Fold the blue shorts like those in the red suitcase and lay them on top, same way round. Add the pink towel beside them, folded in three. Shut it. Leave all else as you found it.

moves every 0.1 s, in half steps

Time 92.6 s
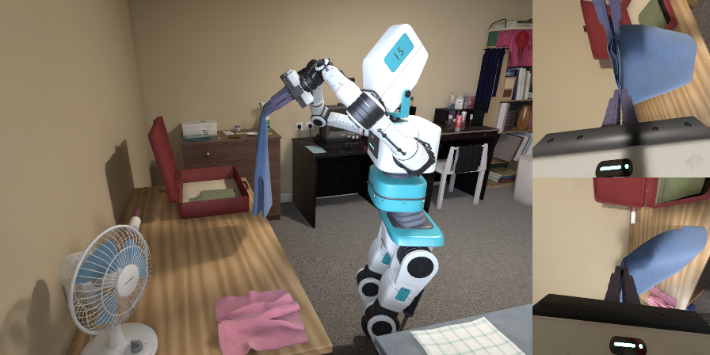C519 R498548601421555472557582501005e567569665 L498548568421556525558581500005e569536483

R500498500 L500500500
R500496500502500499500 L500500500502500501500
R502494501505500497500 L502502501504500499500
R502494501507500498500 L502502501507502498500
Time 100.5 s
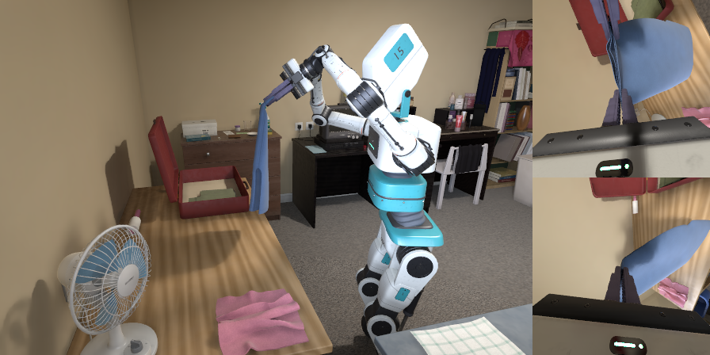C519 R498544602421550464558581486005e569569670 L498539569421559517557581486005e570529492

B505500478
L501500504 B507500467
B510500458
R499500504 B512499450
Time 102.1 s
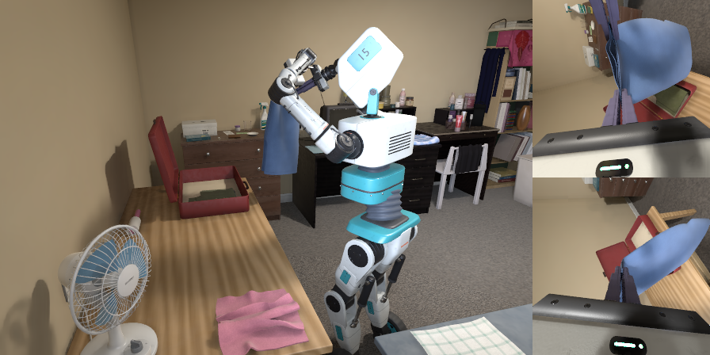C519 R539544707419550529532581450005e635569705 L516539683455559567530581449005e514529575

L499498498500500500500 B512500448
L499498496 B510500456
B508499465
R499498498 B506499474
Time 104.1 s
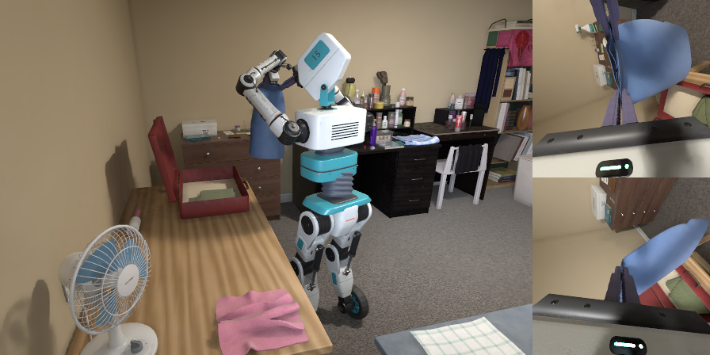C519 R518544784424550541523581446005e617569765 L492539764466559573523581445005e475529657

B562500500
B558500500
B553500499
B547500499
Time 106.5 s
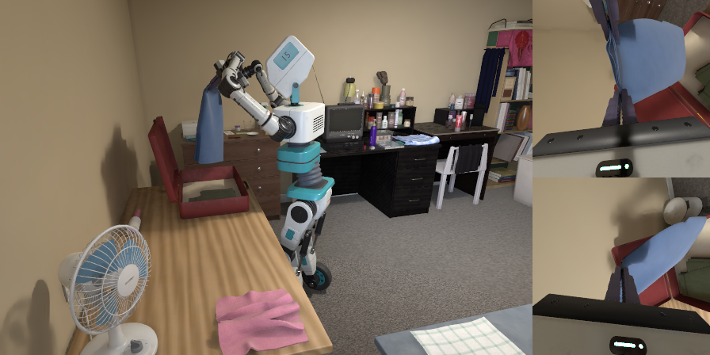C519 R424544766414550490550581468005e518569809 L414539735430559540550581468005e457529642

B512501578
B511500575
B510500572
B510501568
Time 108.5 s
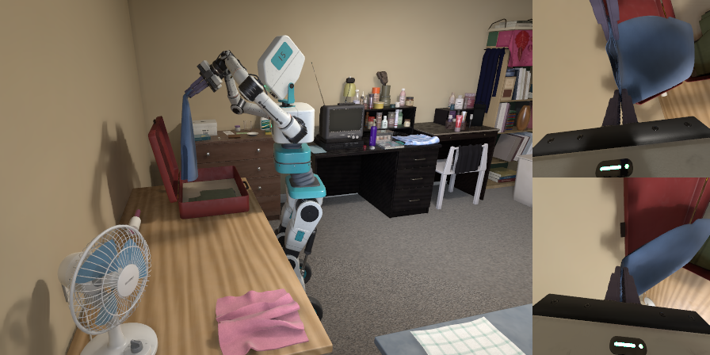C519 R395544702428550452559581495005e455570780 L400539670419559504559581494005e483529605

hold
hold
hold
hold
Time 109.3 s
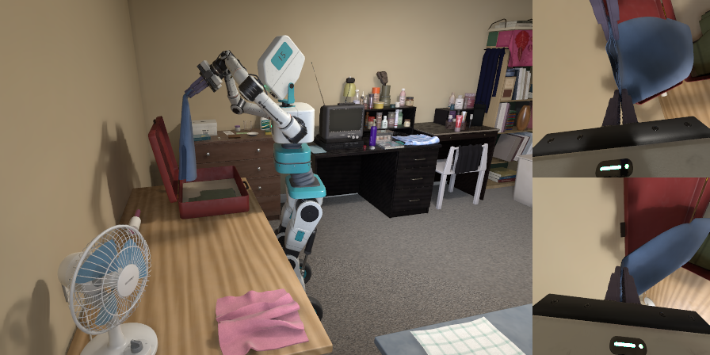C519 R395544702428550452559581495005e455570780 L400539670419559504559581494005e483529605

hold
hold
hold
hold
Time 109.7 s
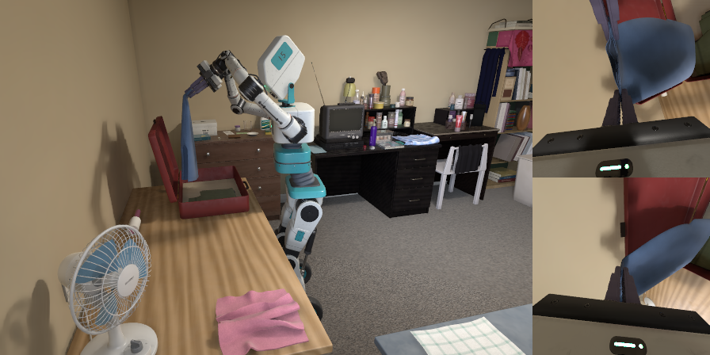C519 R395544702428550452559581495005e455570780 L400539670419559504559581494005e483529605

hold
hold
hold
hold
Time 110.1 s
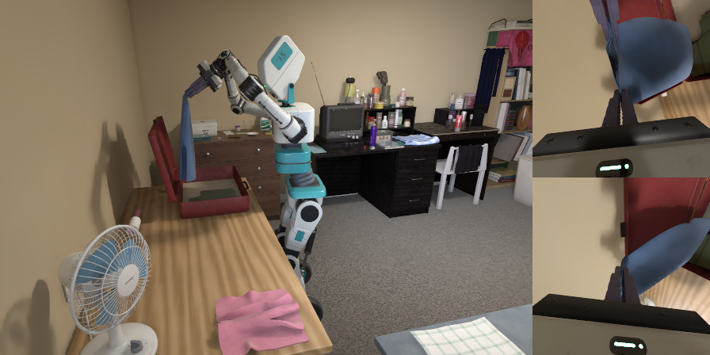C519 R395544702428550452559581495005e455570780 L400539670419559504559581494005e483529605

hold
hold
hold
hold
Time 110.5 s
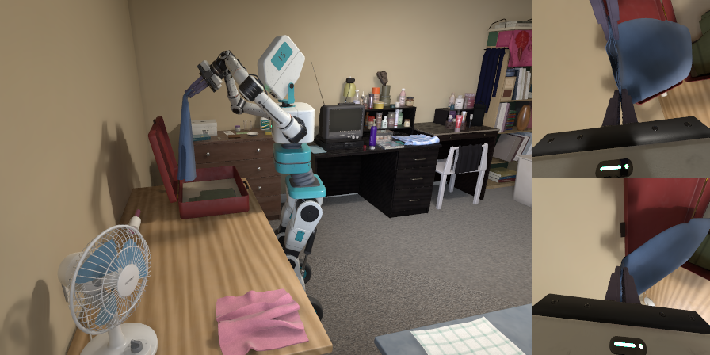C519 R395544702428550452559581495005e455570780 L400539670419559504559581494005e483529605

hold
hold
hold
hold
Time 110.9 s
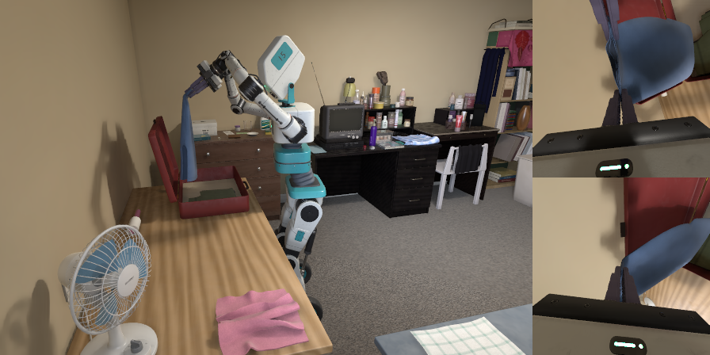C519 R395544702428550452559581495005e455570780 L400539670419559504559581494005e483529605

hold
hold
hold
hold
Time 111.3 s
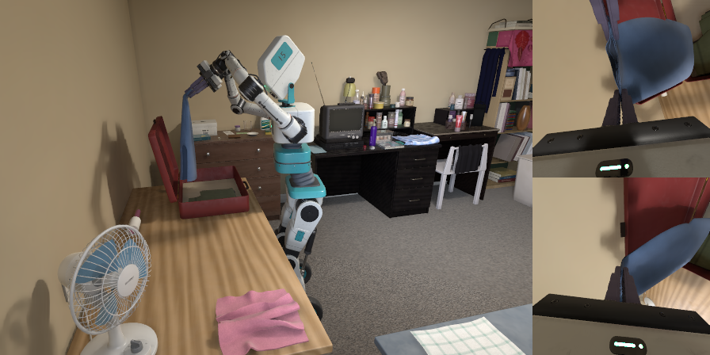C519 R395544702428550452559581495005e455570780 L400539670419559504559581494005e483529605

hold
hold
hold
hold
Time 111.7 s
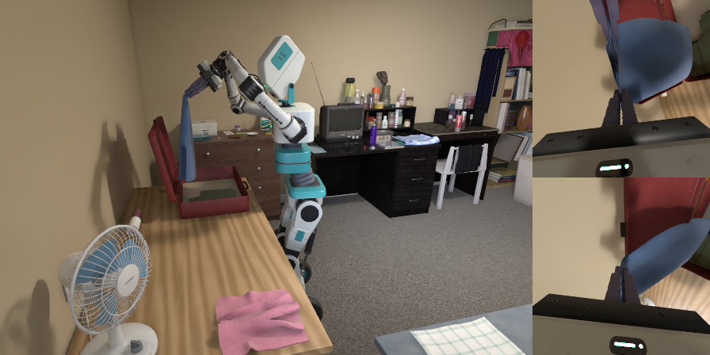C519 R395544702428550452559581495005e455570780 L400539670419559504559581494005e483529605

hold
hold
hold
hold
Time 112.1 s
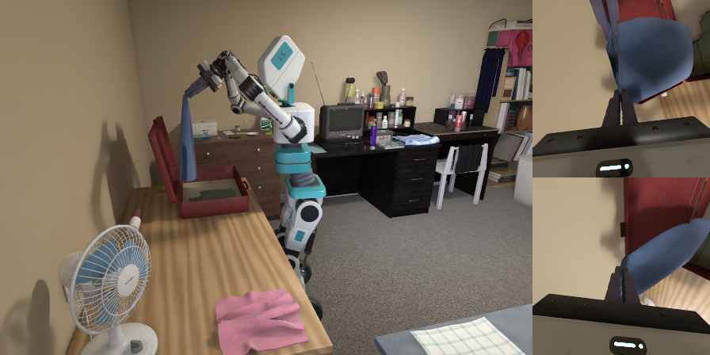C519 R395544702428550452559581495005e455570780 L400539670419559504559581494005e483529605

hold
hold
hold
hold
hold
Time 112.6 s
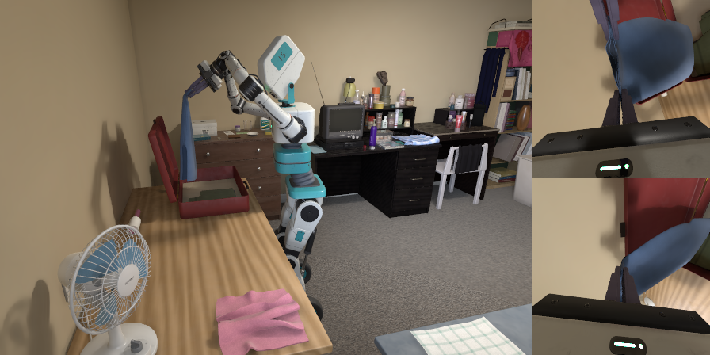C519 R395544702428550452559581495005e455570780 L400539670419559504559581494005e483529605

hold
hold
hold
hold
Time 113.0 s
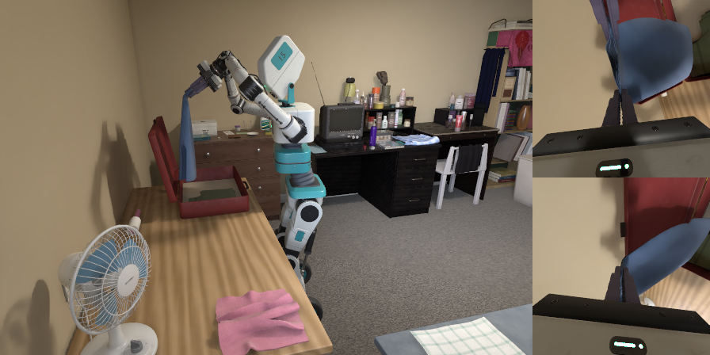C519 R395544702428550452559581495005e455570780 L400539670419559504559581494005e483529605

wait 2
R501504502 L499506502501500498500
R501510504501500498500 L499512504
R500516506501502496500 L498516506501502496500
R500522506502502494500 L498522506502502494500
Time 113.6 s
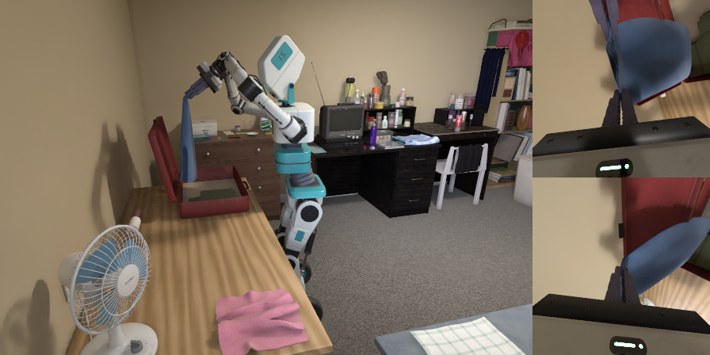C519 R395546703428551453560580494005e455570781 L400541670421561504560579494005e482530605

R502528507502502492500 L496528507502502492500
R502534509503502490500 L495532509502502492500
R501536511503502490500 L497536510502502492500
R501534511503502490500 L497536510503502490500
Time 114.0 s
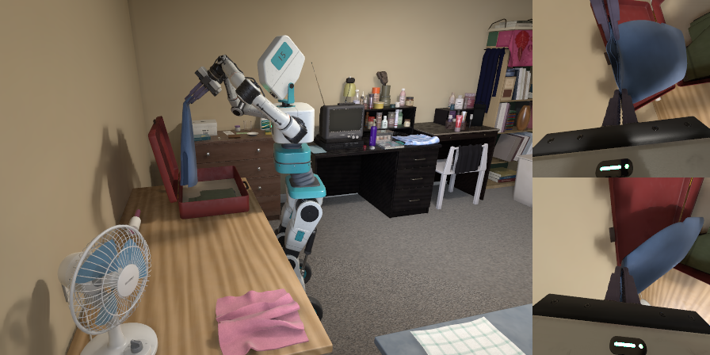C519 R396554705431556455565576495005e455573782 L399548672424565507565576494005e480532605

R501534511503502490500 L495534509503502490500
R500534508500502492500 L495536509503502490500
R496534505500502492500 L494536507501502490500
R495534505503502490500 L493534504501502490500e493508502
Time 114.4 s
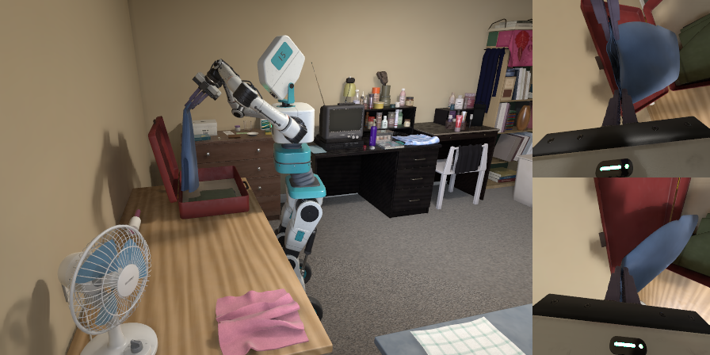C519 R395561706434561456570572494005e456576784 L398557674430571509570571494005e477536605

R493534502503500490500 L489534501502500492500
R492532498501498490500 L490534497500498492500
R494532498501498490500 L495534496501498490500
R501534498501498490500 L502534499501498490500
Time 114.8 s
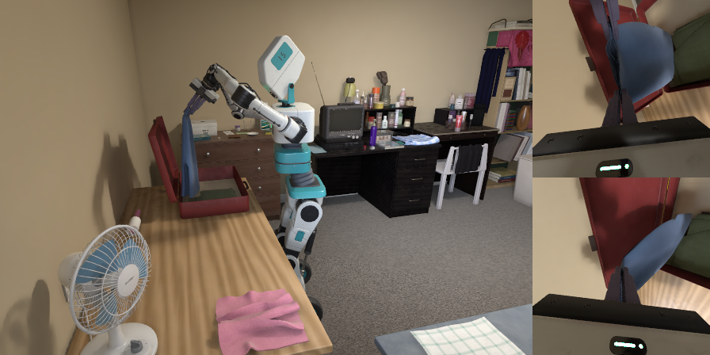C519 R394569707439566457575566496005e455578783 L396564674435575509575566495005e475538606

R511532499500498492500 L515530498500498492500
R520526502500498492500 L525526501502498492500
R529522502502498494500 L530522502502498494500
R530518502502500494500 L533520501502498494500
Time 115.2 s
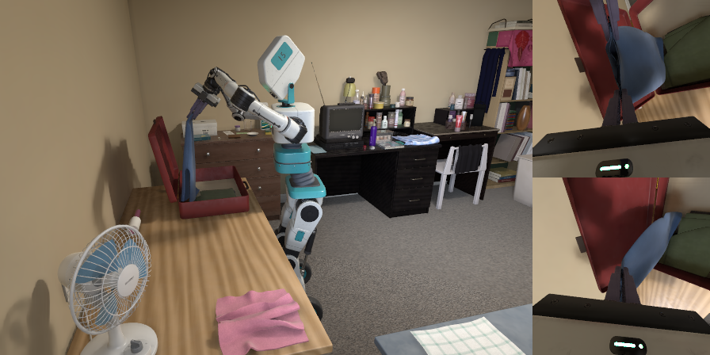C519 R397575707443570456579562497005e456581785 L400571674439578509579562497005e474540604

R530518502502500494500 L533518501502498494500
R531518501502498494500 L533516501500500494500
R530516502502498494500e503514505 L533516501500500494500e509494492
R532516503502498494500 L533518501502498494500
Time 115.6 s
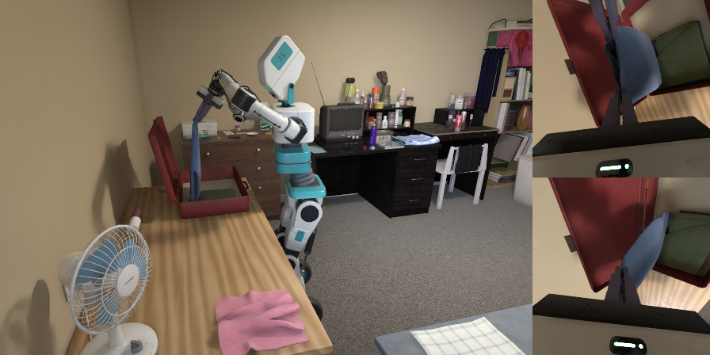C519 R404579707446572457581559498005e457584787 L408575675442581509581559498005e475540602

R533516501 L533518501502498494500
R531518501501498496500 L531518501502498494500
R530518502502498494500 L530518502502498494500
R530518502502498492500e508496517 L533518501502498494500
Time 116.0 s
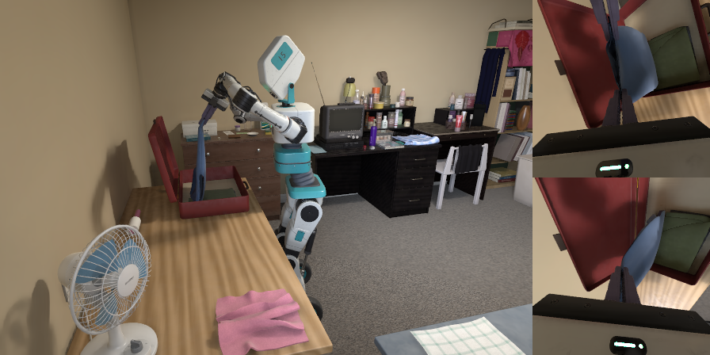C519 R411583708449574457583556499005e458586789 L415579675445583510583556500005e476540599

R531518501502498492500e510488522 L534518499502498494500
R531516501502498494500 L533518501502498494500
R531518501502498494500 L533520501502498494500
R531520501502496494500 L532520499502498494500
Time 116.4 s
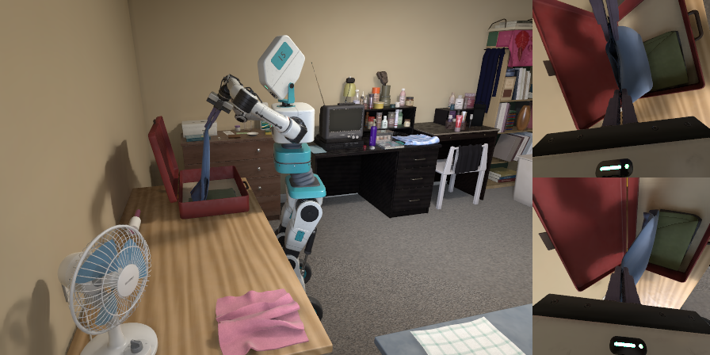C519 R418587708453577457585553501005e459585792 L422583675447584510585553502005e477541597

R531518501502496494500 L532518499502498494500
R531518501502498492500 L531518501502498494500
R531518501504498493500 L531520501502498494500
R531518501504498495500e507492512 L532520499502498492500
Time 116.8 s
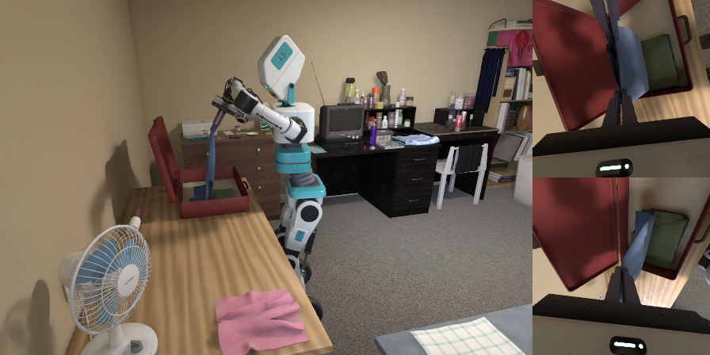C519 R425591708457580458587549504005e460586793 L429588675450586511587549504005e478542596

R532518499502498494500e511486520 L534518499502498492500
R531516501502498494500e508492515 L533518501502498494500
R527516501502498494500 L527516499500498494500e505496497
R523512500502498494500 L521512500
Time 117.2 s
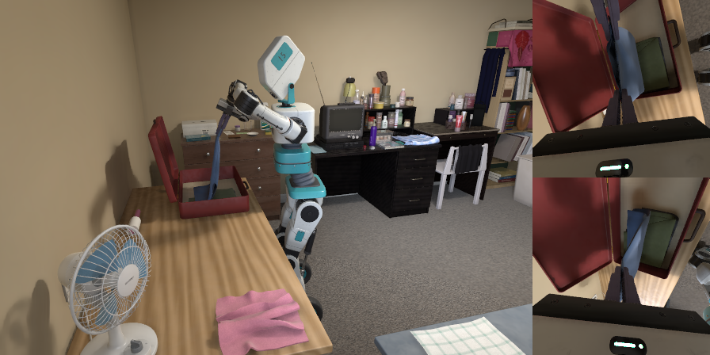C519 R431595708460582458589546505005e462585796 L436592675454588511589545506005e479542594

R516508501 L516510501501498496500
R511506499501498498500 L513508499
R506504500
L502500501
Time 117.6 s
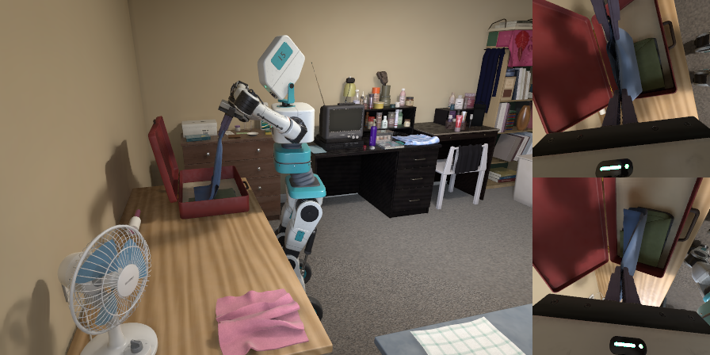C519 R434597708462583458589544507005e462585797 L438593675456589511590544507005e479542594

hold
R500500500501500498500
hold
hold
